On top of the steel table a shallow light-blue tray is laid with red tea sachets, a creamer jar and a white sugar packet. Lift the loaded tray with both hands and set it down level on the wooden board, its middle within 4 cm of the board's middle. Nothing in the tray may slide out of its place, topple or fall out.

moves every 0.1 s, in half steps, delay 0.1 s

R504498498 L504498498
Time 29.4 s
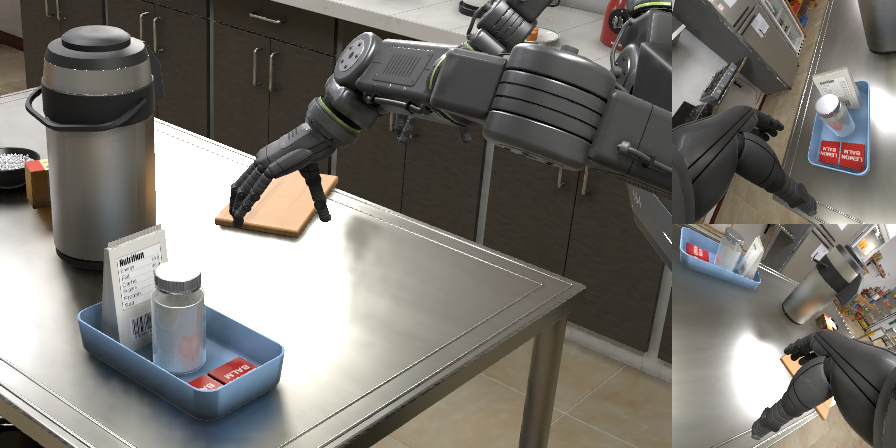C525 R543642645500600500400500492081t513490603i518589604m503590605r489590602l476588586e615542647 L490629538500600500600500508081t513510603i518411604m503410605r489410602l476412586e551572473

R499500502501502503500 L503502499
R495504508499502509500 L504508500502502501500
R484512521498506518500 L507520504503506499500
R473522535496510528500 L509532508504508500500
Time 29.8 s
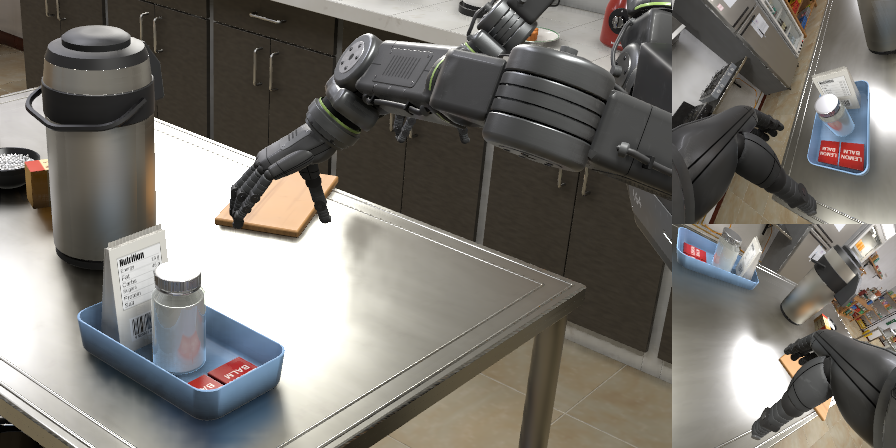C525 R543643646498600500400498493081t513490603i518589604m503590605r489590602l476588586e616544648 L490630538500600500600500507081t513510603i518411604m503410605r489410602l476412586e551572474

R458532547495516537500 L511544512506512499500
R445540555495518542500 L513554513507514500500
R429548559495522542500 L512562515508516498500
R415554562494524539500 L512570515510518499500
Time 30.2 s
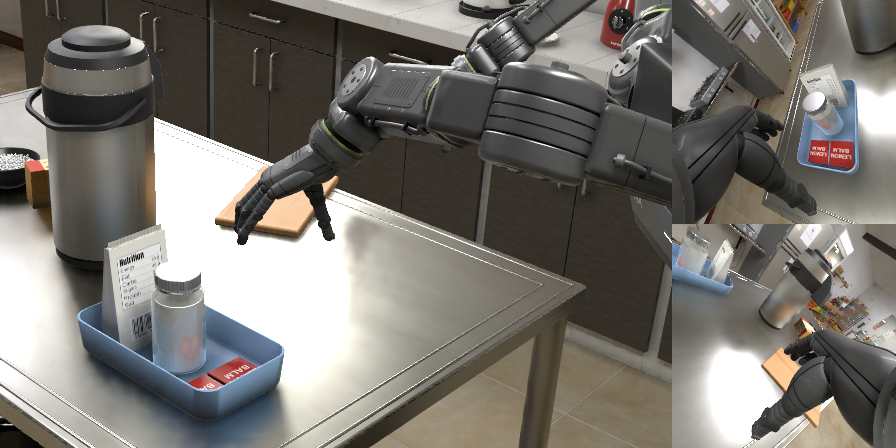C525 R535648654478598497402478502081t513490603i518589604m503590605r489590602l476588586e628565664 L492637540501600503600499500081t513510603i518411604m503410605r489410602l476412586e550576473

R405558563491524532500 L511576512511520498500
R398560565491526525500 L511578512511522498500
R394560565491526513500 L512576510511522498500
R392558564492528502500 L512574510512522500500
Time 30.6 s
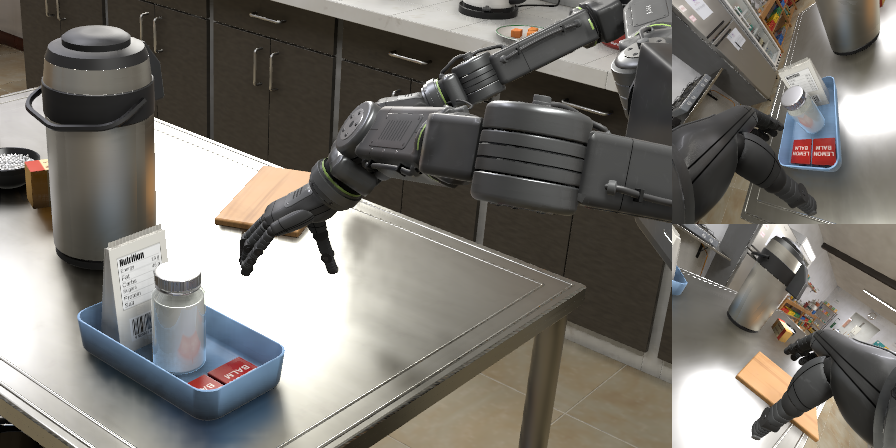C525 R519658665461592496409463517081t513490603i518589604m503590605r489590602l476588586e626593674 L493649543502600508599499489081t513510603i518411604m503410605r489410602l476412586e548583471

R389558562494528491500 L511572509512522500500
R386556560494528480500 L510570506512522500500
R387554553497528472500 L507566504510520499500
R393550545498526463500 L506560502510520499500
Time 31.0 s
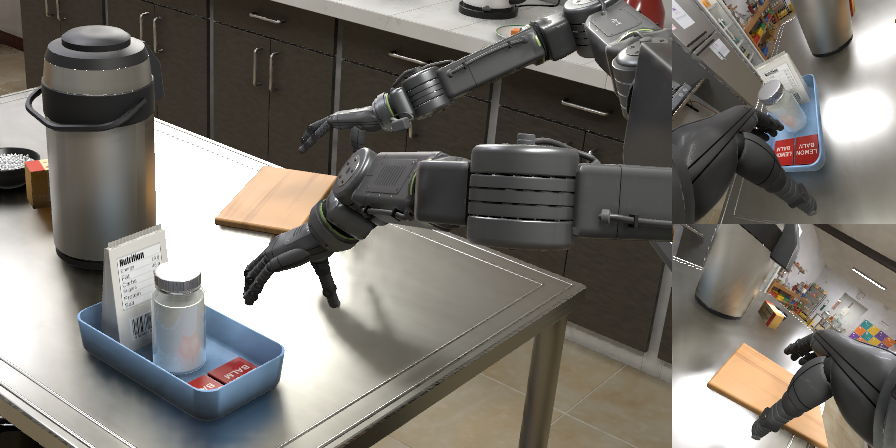C525 R501667675466594498410469531081t513490603i518589604m503590605r489590602l476588586e608602676 L495661545504599514597499477081t513510603i518411604m503410605r489410602l476412586e547591468

R403544535498524458500 L504552500510518499500
R413540527499520457500 L503544499508516498500
R430530519501516462500 L504534498507512500500
R450522511502512471500 L504524498506508499500
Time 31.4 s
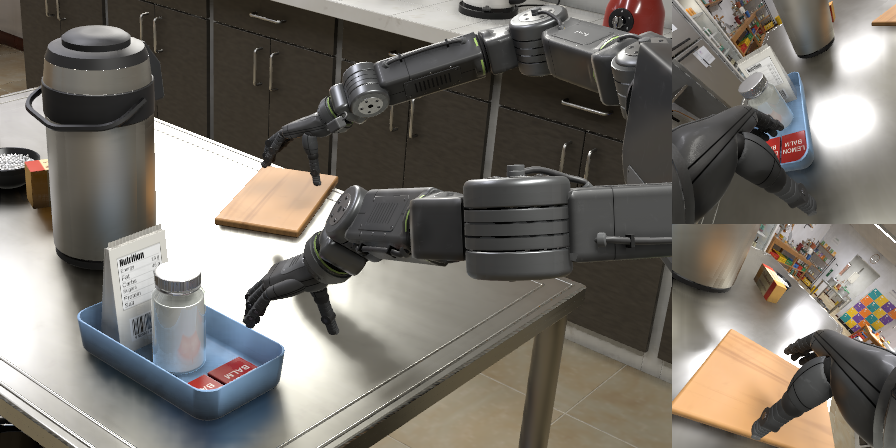C525 R486675682488599499410490543081t513490603i518589604m503590605r489590602l476588586e587609672 L495670546507598518594500467081t513510603i518411604m503410605r489410602l476412586e547598467

R471510505502508482500
hold
hold
R502498501
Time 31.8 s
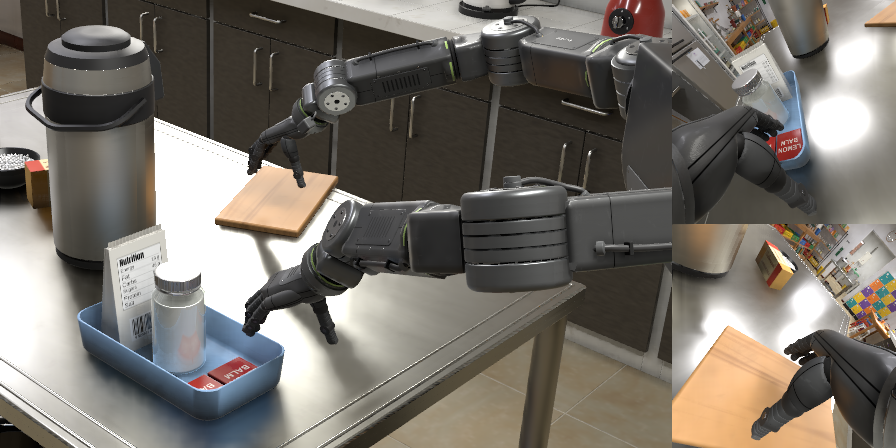C525 R481678683499600500411499546081t513490603i518589604m503590605r489590602l476588586e575613666 L495672546507598520594500465081t513510603i518411604m503410605r489410602l476412586e547600466

L503500499
hold
hold
hold
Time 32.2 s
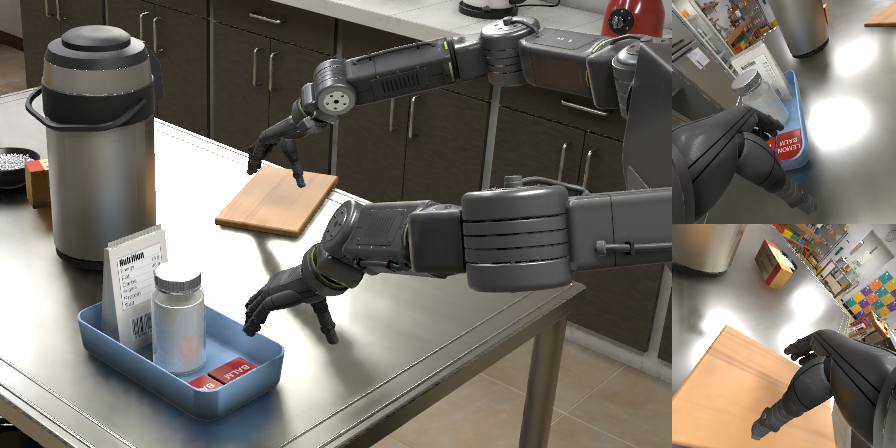C525 R480678683499600500412499547081t513490603i518589604m503590605r489590602l476588586e574613666 L495672546507598520594500465081t513510603i518411604m503410605r489410602l476412586e547600467

R505496496 L505498496
R506494494
hold
L504498498
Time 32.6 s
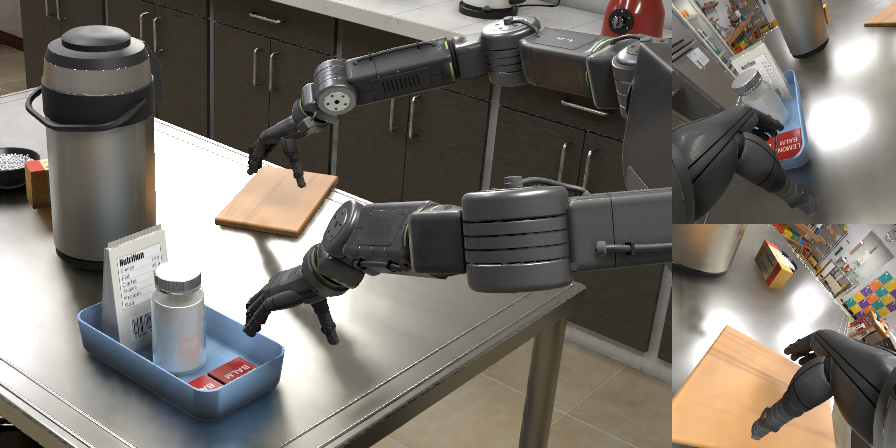C525 R481678683499600500412499547081t513490603i518589604m503590605r489590602l476588586e575613666 L495672545507598520594500465081t513510603i518411604m503410605r489410602l476412586e547600466

hold
R503498499
hold
R503502499 L504502498
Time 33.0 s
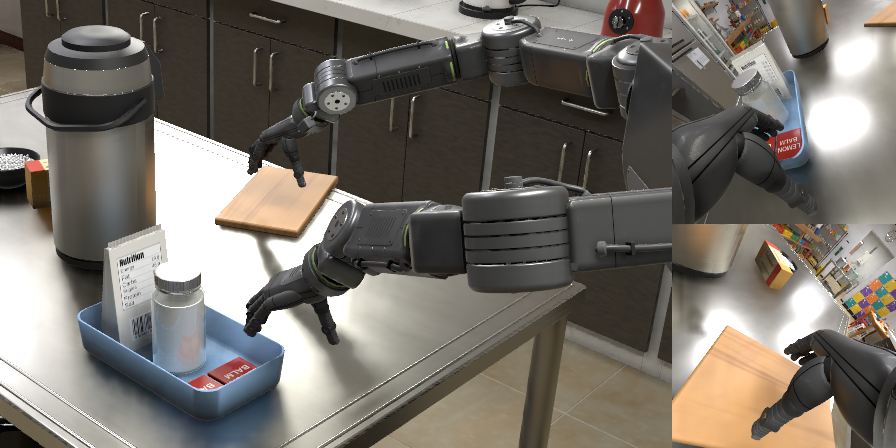C525 R481677683499600500412499547081t513490603i518589604m503590605r489590602l476588586e575612666 L495672545507598520594500465081t513510603i518411604m503410605r489410602l476412586e547600466

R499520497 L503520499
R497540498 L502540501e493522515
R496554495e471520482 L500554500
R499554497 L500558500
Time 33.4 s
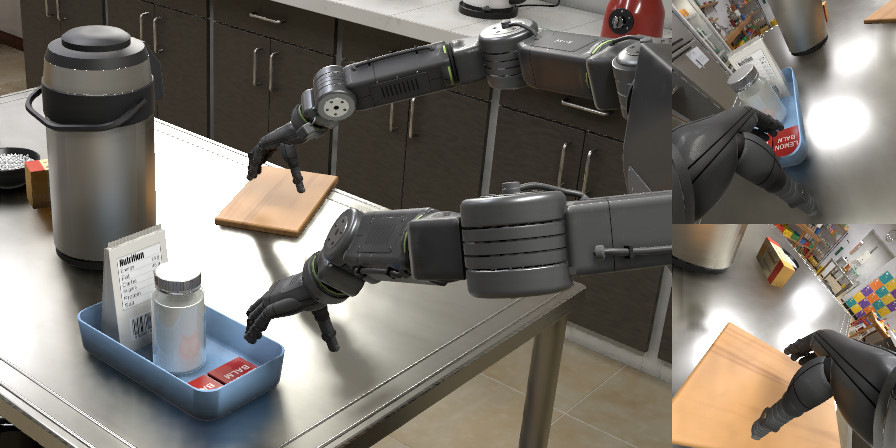C525 R480681683499600500412499547081t513490603i518589604m503590605r489590602l476588586e574614665 L495676546508598520594500465081t513510603i518411604m503410605r489410602l476412586e546602467

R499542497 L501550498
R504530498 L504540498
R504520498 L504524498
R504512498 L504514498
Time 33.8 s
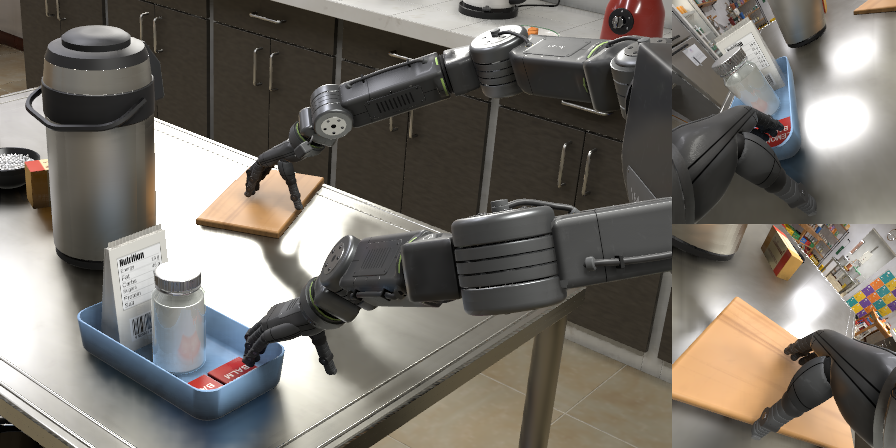C525 R480689683499600500412499547081t513490603i518589604m503590605r489590602l476588586e571616663 L495684546508598520594500465081t513510603i518411604m503410605r489410602l476412586e546607469

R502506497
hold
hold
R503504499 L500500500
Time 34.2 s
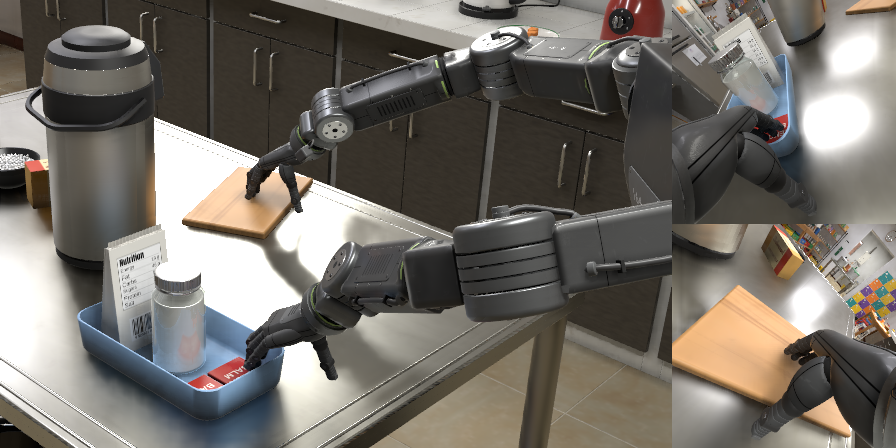C525 R480689682498600501412498547081t513490603i518589604m503590605r489590602l476588586e571617663 L495685546507598520594500465081t513510603i518411604m503410605r489410602l476412586e546608469

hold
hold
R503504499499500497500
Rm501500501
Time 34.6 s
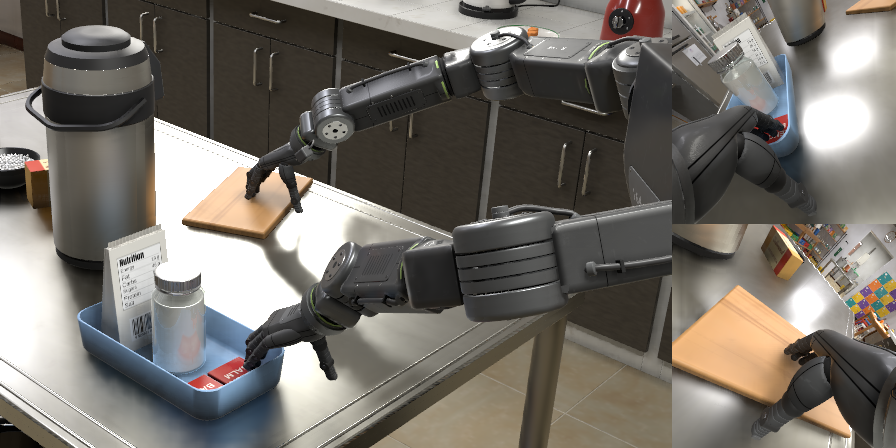C525 R480689683498600501412498547081t513490603i518589604m503590605r489590602l476588586e571617663 L495686546507598520594500465081t513510603i518411604m503410605r489410602l476412586e546608469

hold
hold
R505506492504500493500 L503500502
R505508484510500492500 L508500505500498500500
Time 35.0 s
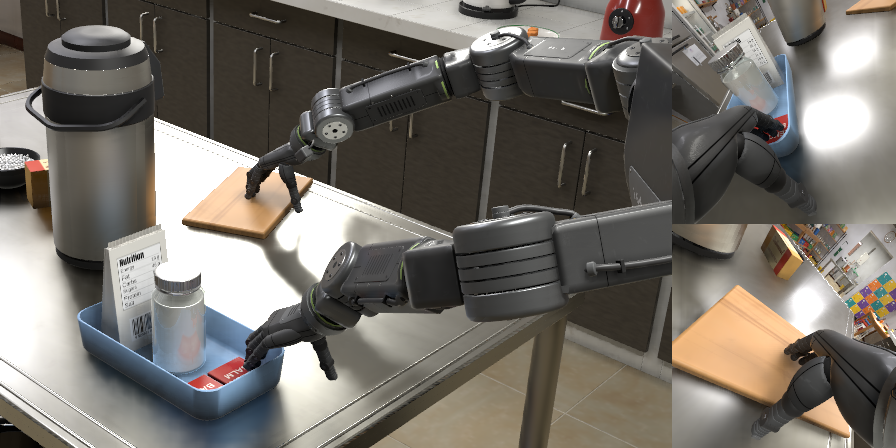C525 R480689683498600501412497547081t513490603i518589604m504589605r489590602l476588586e571617663 L495685546507598520594500465081t513510603i518411604m503410605r489410602l476412586e546608469

R508508472m500500501 L518500512500496500500
R514506459 L530500519500492500500
R521506442m502496502 L541500529500488500500
R527504429m503494502 L552498538500484500500
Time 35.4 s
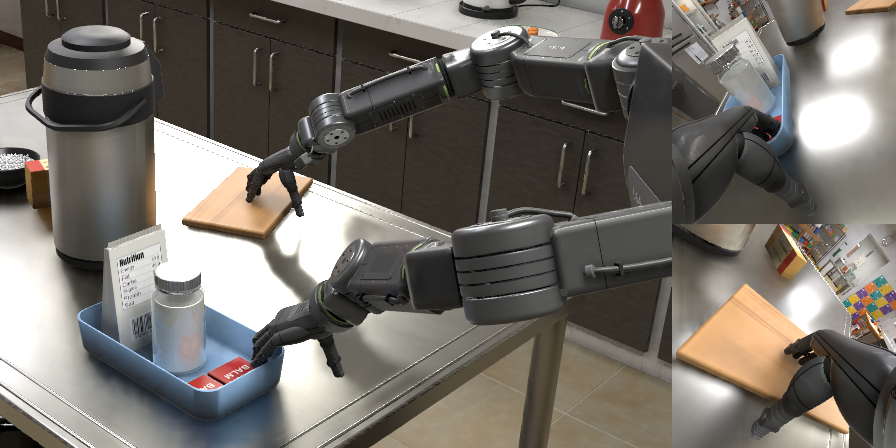C525 R481690679500600506412497547081t513490603i518589604m501595604r489590602l476588586e571617663 L498686548507598520595500467081t513510603i518411604m503410605r489410602l476412586e546609470

R531504415m503491502 L560498548500482500500
R535504408m503490502 L564498556500480500500i501502501
R536504404m503489502 L564498560502478501500
R537504402m502489502 L561498563502478501500i502503501
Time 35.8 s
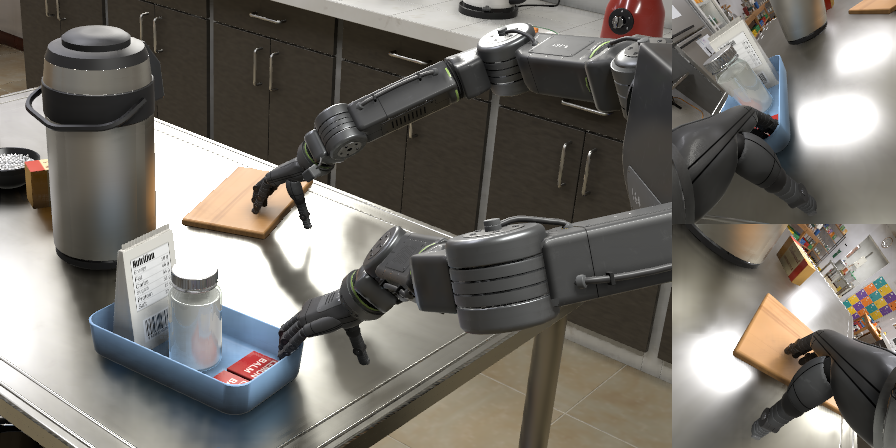C525 R485690666500600506412497547081t513490603i518590604m503594604r489590602l476588586e574616665 L507686555505598520597500478081t513510603i517409603m503410605r489410602l477411585e545613472

R537504402m502489502 L558500566500478500500
R535504401m502489502e493502496 L554500568500480500500i502504502l499501501
R535504401m501489502e490504494 L550500570500478500500
R536506400e485506490 L546500572500480500500
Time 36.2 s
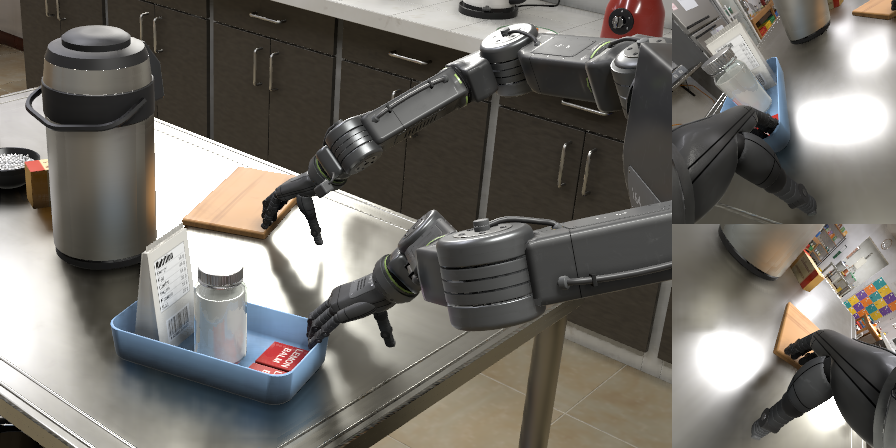C525 R490690651499600506412496547081t513489603i518589604m504591605r489590602l476588586e575616666 L515685566502598521599500490081t513510603i517409603m503410605r489410602l477411585e544617481

R535504401m501494501e482508488 L543500570500480500500i502504502e498512584
R536498404m499505499e478508486 L538500567500482500500l499501501e502518578
R533496407m499507499 L531498558500484500500e508532565
R531496415 L525498550500486500500e514544549
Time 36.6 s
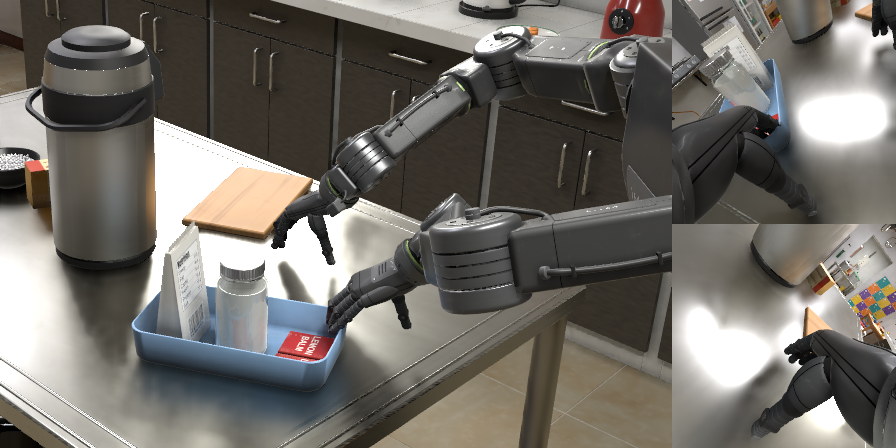C525 R495691636501600505412498547081t513489603i518589604m504585606r489590602l476588586e573617664 L520686577499598520600500501081t513510603i517410604m503410605r489410602l477412586e544620494

R526498426 L518500535e515544536
R522498440 L511500524503494499500e512534522
R516498456m500501500 L504494505e507518504
R512498470 L497486491e499500490
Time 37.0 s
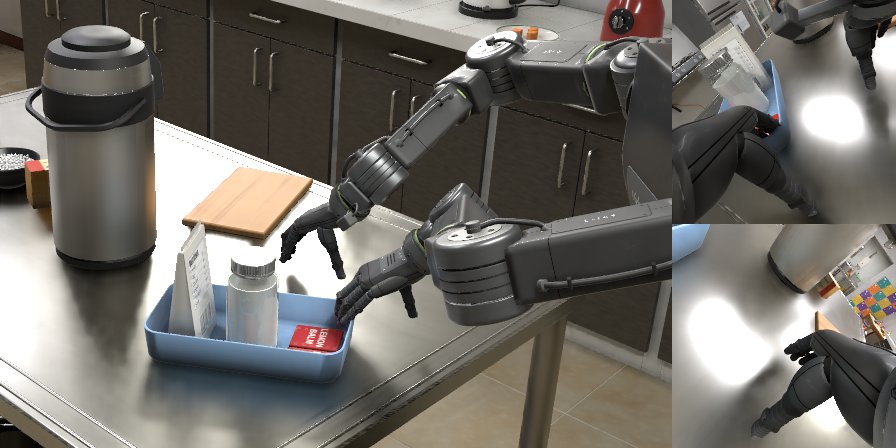C525 R499691624501600505412498547081t513489603i518589604m504589605r489590602l476588586e570619662 L523685582498598521600500507081t513510603i518411604m503410605r489410602l476412586e546626500

R508490484 L495464482509500501500e490470472
R504476491498502499500 L497442479518500502500i501502501e482444458
R495452490488508497500 L504422472529496502500i499499500e479420444
R485430483474516495500 L511410464537492502500i499498499l501499500e483412434
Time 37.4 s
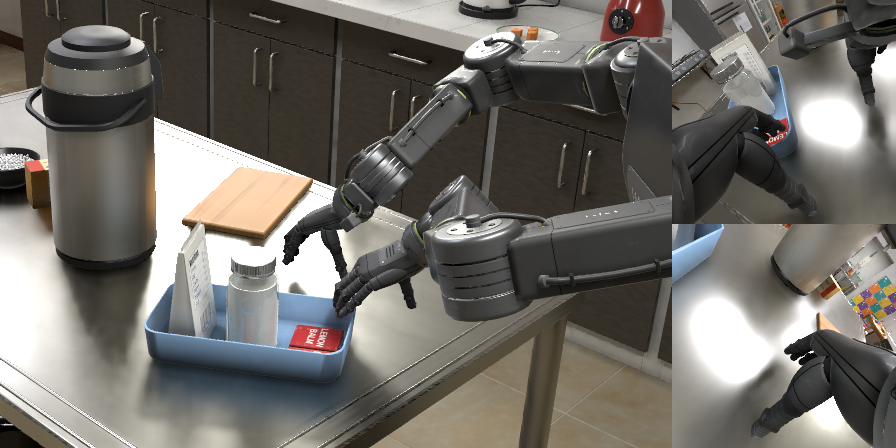C525 R500689622501600505412499547081t513489603i518589604m504590605r489590602l476588586e569619661 L522679581498596526600500508081t513510603i519414605m503410605r489410602l476413586e545623497

R479418474467522496500 L518414454539484499500i499498499e489414431
R477418469466522494500 L521426449535480497500e496424436
R484440473474516495500 L519450460525482497500e499444457
Li500496499
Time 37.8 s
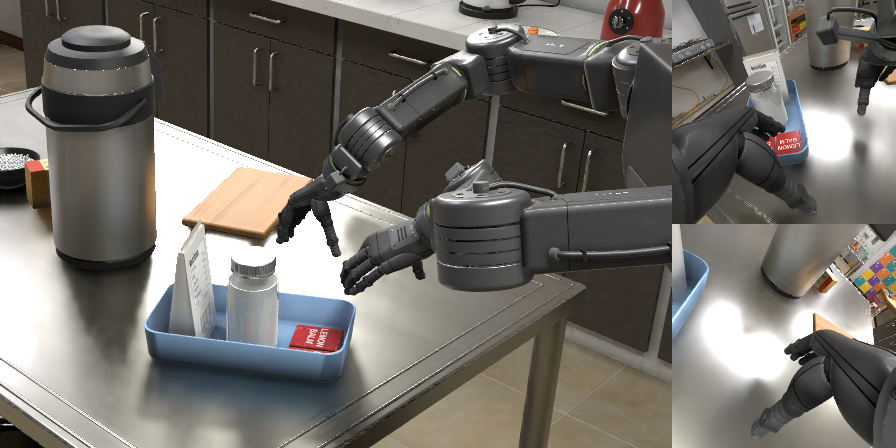C525 R496677617504599487418510556081t513489603i518589604m504590605r489590602l476588586e569615662 L524666574494589545599498516081t513511603i518415605m503410605r489410602l477414587e542610486

R497486493
hold
R501498498
hold
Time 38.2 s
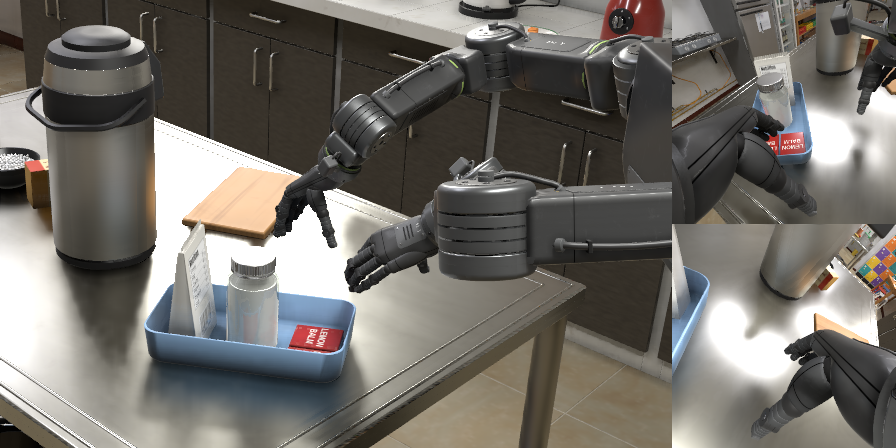C525 R495674616504598483419513557081t513489603i518589604m504590605r489590602l476588586e568614662 L525664573493587548598497519081t513511603i518412605m503410605r489410602l477414587e542606484

hold
hold
L502500497
hold
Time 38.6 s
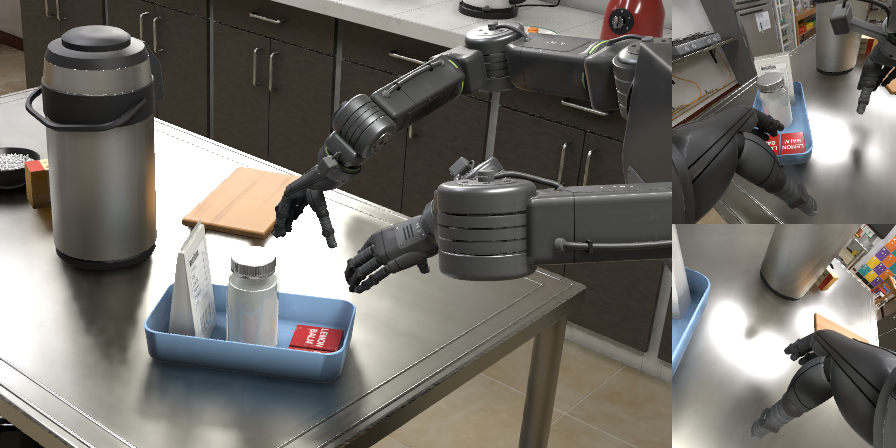C525 R495674616504598483419513557081t513489603i518589604m504590605r489590602l476588586e568614662 L525664573493587548598497519081t513511603i518412604m503410605r489410602l477414587e542606483

hold
L504498498t504497501i500497499
Lt528480501i501490495m500493499r500498499l499498499
L504498498t548455491i503478487m500483496r499490496l497495497
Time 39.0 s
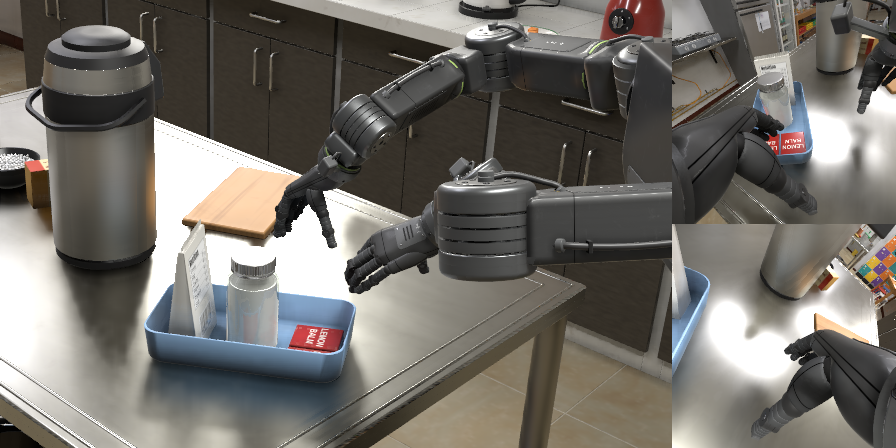C525 R495674616504598483419513557081t513489603i518589604m504590605r489590602l476588586e568614662 L525664572493587548598497519081t515509604i518410604m503410605r489410602l477414587e542606483

Lt545432474i504473480m500468486r497480490l494490492
Lt515424461m500470483r497477487l492489490
Lt490442467i502488489m500483490r497479485l493489490
Li501494494m500493494r498488489
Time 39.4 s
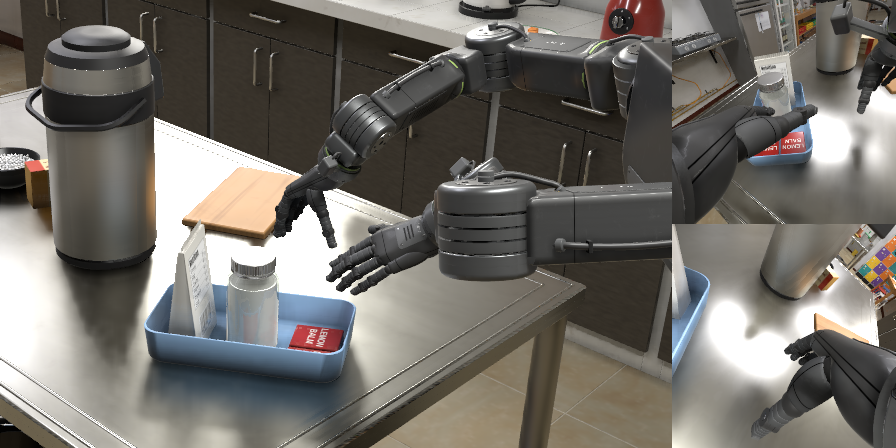C525 R495674616504598483419513557081t513489603i518589604m504590605r489590602l476588586e568614662 L525664572493587548598497519040t566434574i521386588m503377591r487388591l471404580e542606483

Li501498497m500496496l497495495
Lt492495498i501496495r499498497l498498497
Rt504503501i500502499 Li500497496r500498498l499498498
Rt528520501i501508497m500507499r500503499 Lt497499500
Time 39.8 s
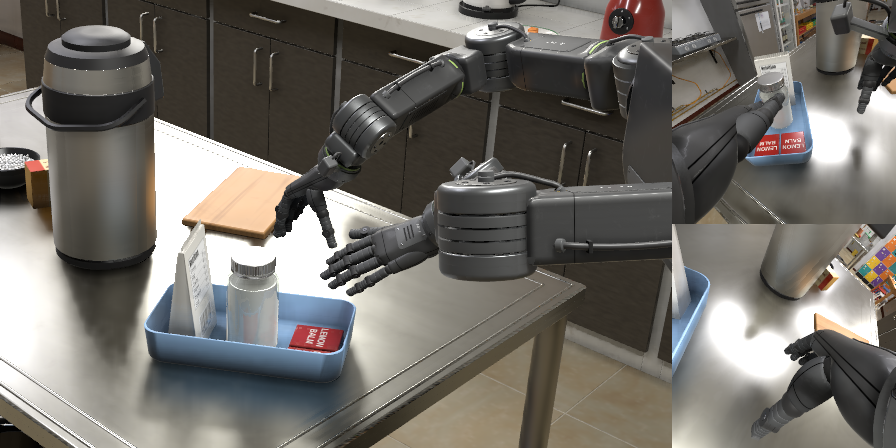C525 R495674616504598483419513557081t513489603i518589604m504590605r489590602l476588586e568614662 L525664572493587548598497519025t549414563i523382584m503372586r485379582l467399574e542606483

Rt548545491i503521487m500516496r499510496l498503498 Lt499499500
Rt545568474i504529480m500528489r497520490l495506496 Ll500498498
Rt515576461i504524481m500531483r497523486l492511491 Ll500498498
Rt490558467m500519488r497516489l492513488 Lt501500500
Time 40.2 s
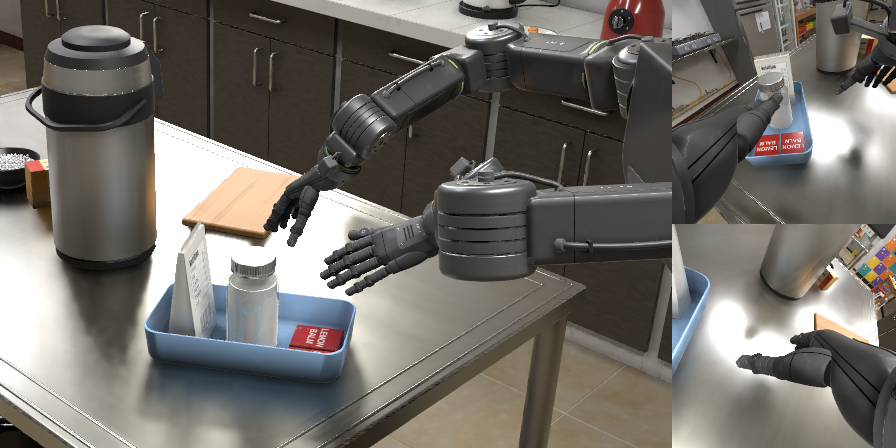C525 R495674616504598483419513557058t566541589i521611591m504612599r488605596l473591584e568614662 L525664572493587548598497519025t547413563i522380582m503371586r485378582l467397572e542606483

Rm500509492r498513489l495508492 Lt499500500l499499498
Rt487511495i501503496m500504495r499507493l498504495 Lt499500500
Rt492505498i500503497r499505495l499502498 Lt498499500
R501498503l499502497 L500496496502500497500
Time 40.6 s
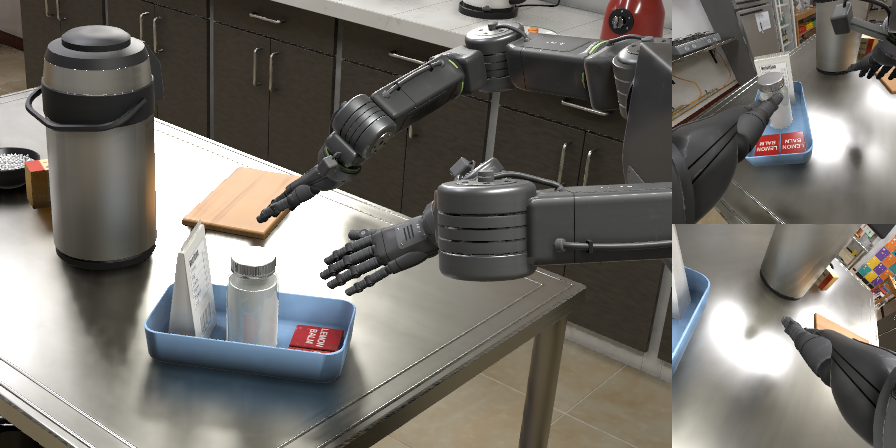C525 R495674616504598483419513557025t550585564i522618585m504627587r485621583l467601574e568614662 L525664572493587548598497519025t547413562i522380582m503371586r485378582l466397572e542606483

R498496511502498501500i500502497r500501499 L498490492506498494500t498499500l500499499
R491492525502496501500i500502497 L491478485514496490500t501500500
R485488542503494502500i500501499 L483464475522494484500
R478484557505492503500 L472454465530490479500l500498498
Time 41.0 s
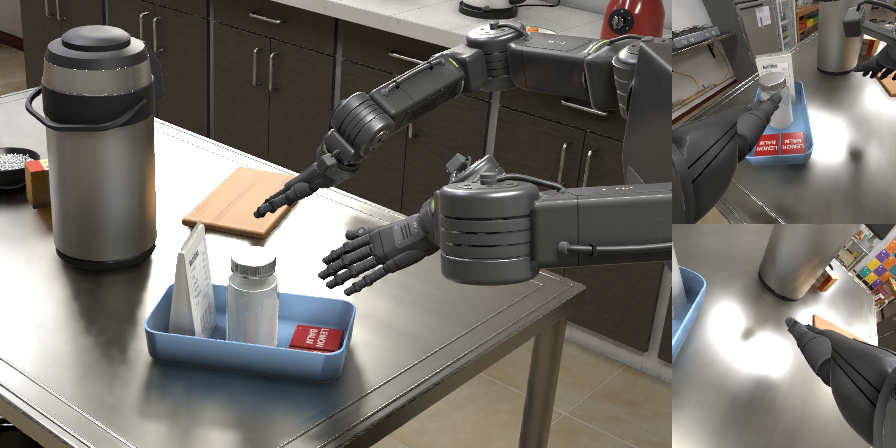C525 R494674619504599484418513556025t547587562i522621581m504628586r485622582l466603572e568614662 L524662571496585552598493520025t546413563i522380582m503371586r485378582l466397572e543606481

R473482568505490503500i500499501 L466448461535490475500t498499500
R471480571505490503500i500500499 L461446461537488472500
R471480574505488503500i500500499 L458444461540488471500t499500500
R470480576507488504500i501500500 L456444462540488471500
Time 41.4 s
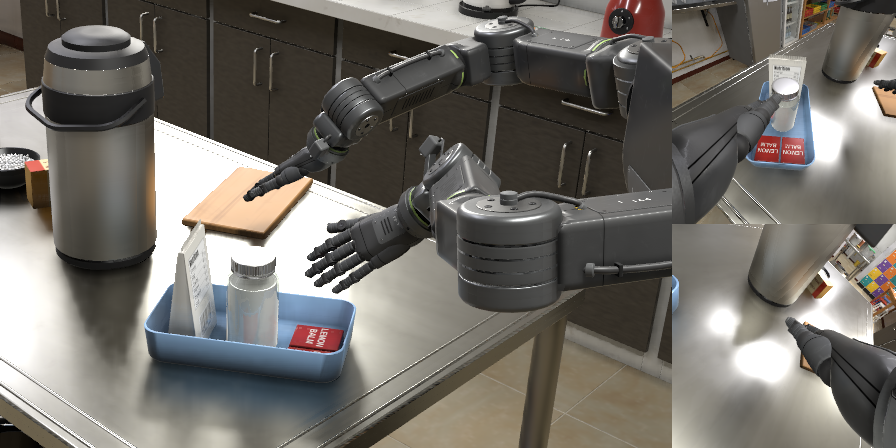C525 R490671629504599486415511552025t547587562i522621581m504629586r485622582l466603572e571612664 L518654566504574567594474523024t546412562i522380582m503371586r485378582l466396571e546605469

R470482576508488503500i500500501 L451446461539488473500t501501500
R470480576508490503500 L450448463539488473500
R470480576505490503500 L447452461539488473500t501500500
R470480576505490503500i500500499 L444454462539488473500
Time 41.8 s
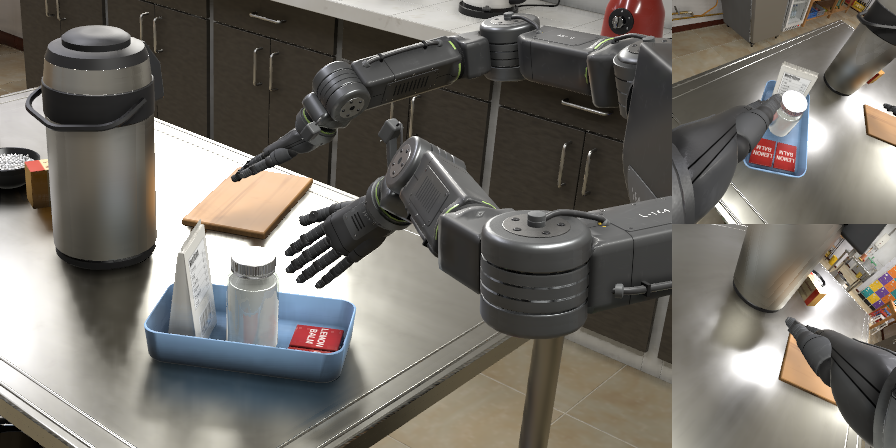C525 R485668642504599490412508547025t547587562i523621581m504629586r485622582l466603572e573611665 L511645561510557582587455521025t546413562i522380581m503371586r485378582l466396571e550605459

R470482576505488503500 L442454465539488473500
R470482576507488504500 L439456465539488473500
R470480576507488504500i500501499 L436458466537488472500
R470480576507490504500i500502498e484492492 L433462467538488470500
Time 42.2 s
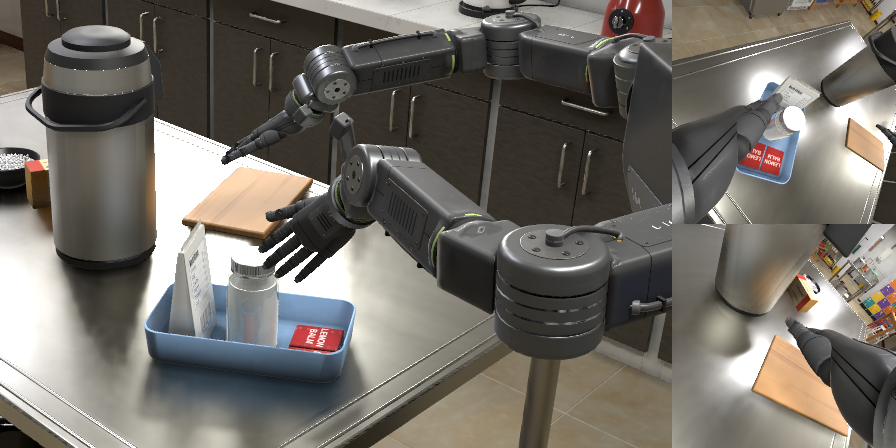C525 R479666655503600493409506541024t547587562i522619583m504629586r485622582l466603572e573610666 L501637556512537592577438515025t547413562i522380581m503371586r485378582l466396571e553606454

R470480576507490504500 L432464468540488471500t501500500
R470480576507490504500i500502498 L430468472540488471500
R470480576507488504500 L429470473539488473500
R470480573507488504500 L428472475539488473500
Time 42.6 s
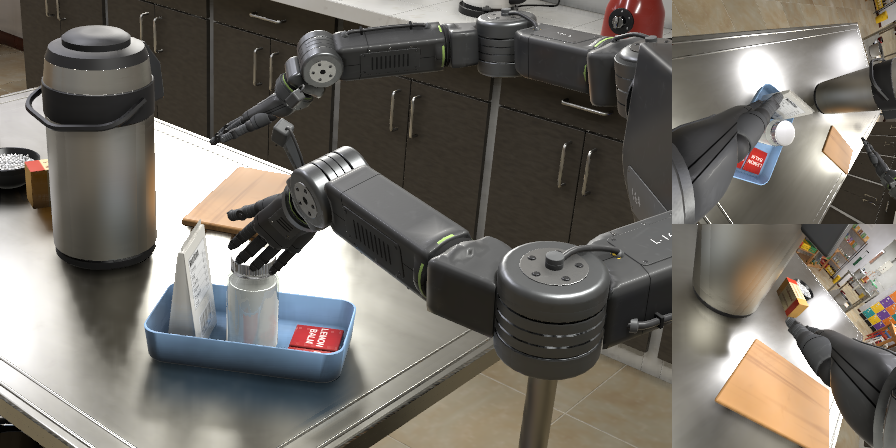C525 R474663667502600496406503535025t547587562i522621581m504629586r485622582l466603572e571609664 L489631552510514598564424505025t548413562i522380581m503371586r485378582l466396571e553611454

R471482574506490502500 L428476475536488473500t499500500
R474484562506492502500 L438480479532488476500
R481486547505494503500 L451486483526490481500
R489490528503496502500 L470490488
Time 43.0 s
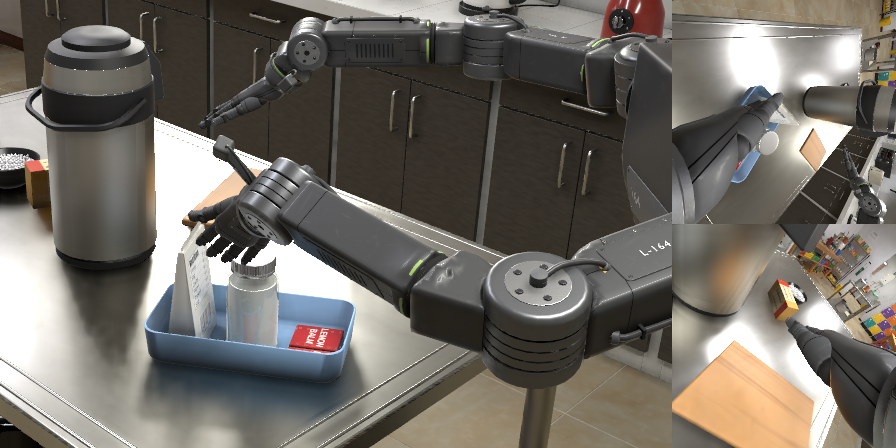C525 R469661679501600499405501530025t547587562i522621581m504629586r485622582l466603572e566610661 L477627548504494600552415493025t548413562i522380581m503371586r485378582l466396571e551616459

R497492515 L485494493510496495500t498499500
L496498495504498498500
Lt501500500
Lt501500500
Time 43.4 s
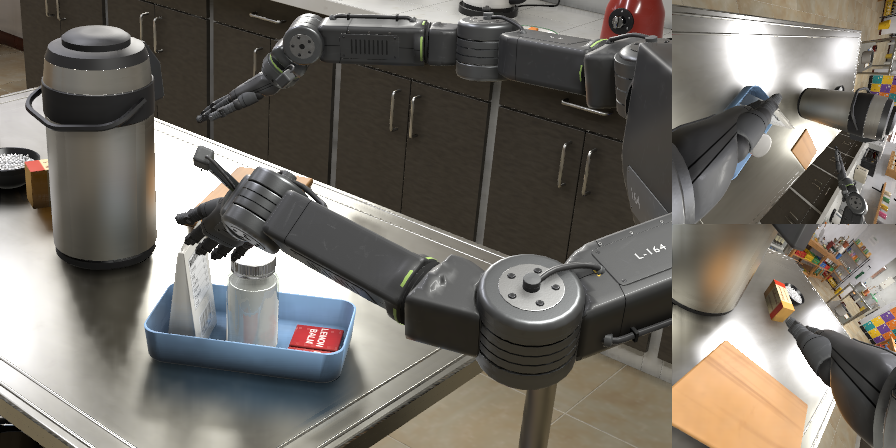C525 R468660682500600500404500528025t547587562i522621581m504629586r485622582l466603572e563610659 L474626547502488599549414489024t546412562i522380581m503371586r485378582l466396571e551618462

L503498499
hold
Lt501500500
hold
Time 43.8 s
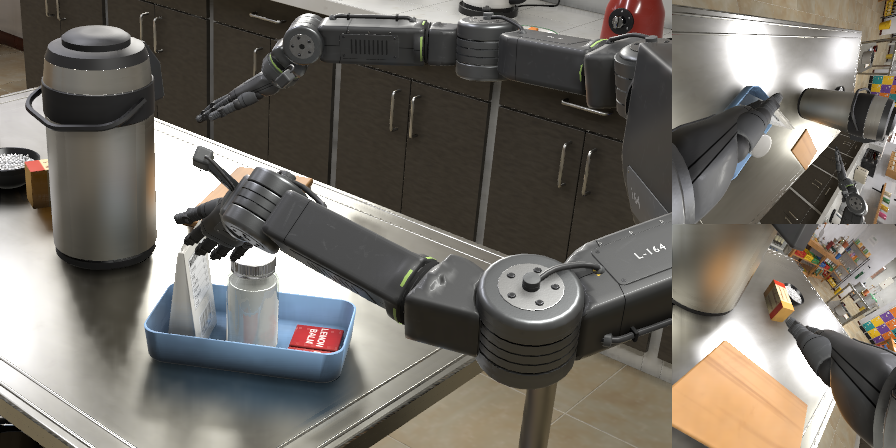C525 R467660682500600500404500528025t547587562i522621581m504629586r485622582l466603572e563610659 L474626547502488599549414489025t547413562i522380581m503371586r485378582l466396571e550618462

L504496500t499500500
hold
Lt497499500
Lt495498500
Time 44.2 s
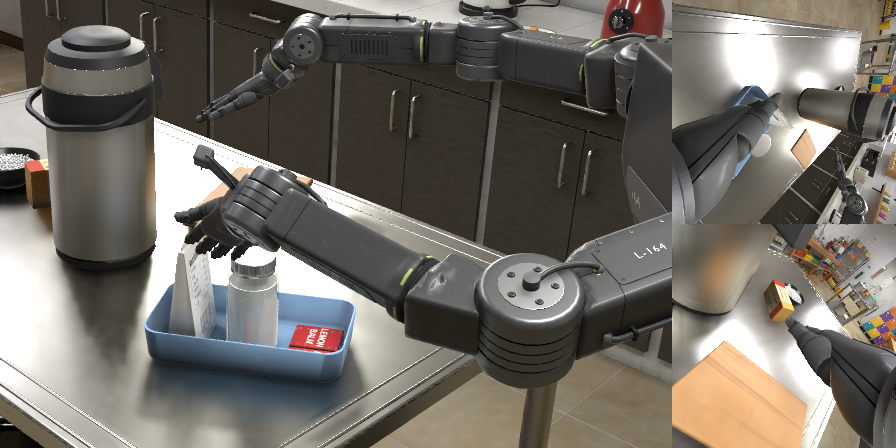C525 R468660682500600500404500528025t547587562i522621581m504629586r485622582l466603572e563610659 L474626548502488599549414489025t548413562i522380581m503371586r485378582l466396571e550618462

Lt498499500
Lt501500500
R504498498 Lt503501500
R504506498e493508496 L502506497e498504503
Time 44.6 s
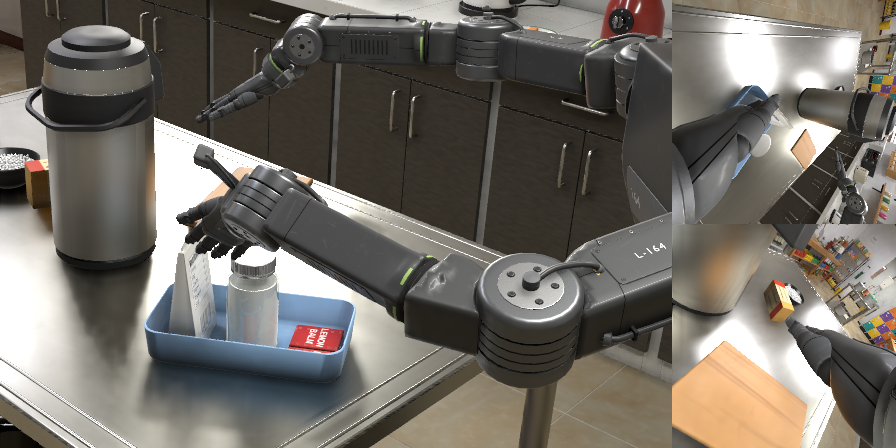C525 R467660682500600500404500528025t547587562i522621581m504629586r485622582l466603572e563610659 L474626548502488599549414489024t546412562i522380581m503371586r485378582l466396571e550618462

R504518498e493520496 L502520497e498518503
R502536497e493538496 L502538497t501501500e498536503
R502552497e494554494 L504554498e498554506
R502564497e493560493 L503564499t499500500e498562506
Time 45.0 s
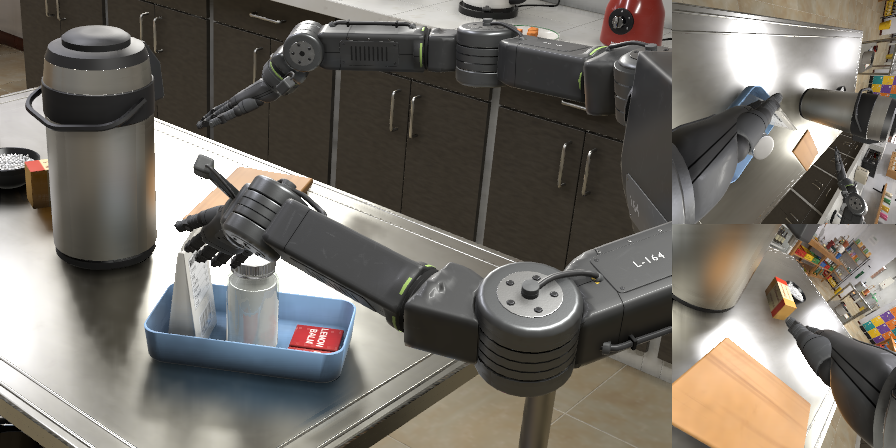C525 R468664682500600500404500528025t547587562i522621581m504629586r485622582l466603572e563612659 L474630548502488599549414489025t547413562i522380581m503371586r485378582l466396571e550620462

R504564498e494562494 L503564499e498564506
R504562498e494562494 L504564498e498562506
R504550498e495556497 L504552498e498554503
R504550498e493556496 L504550498e498554503
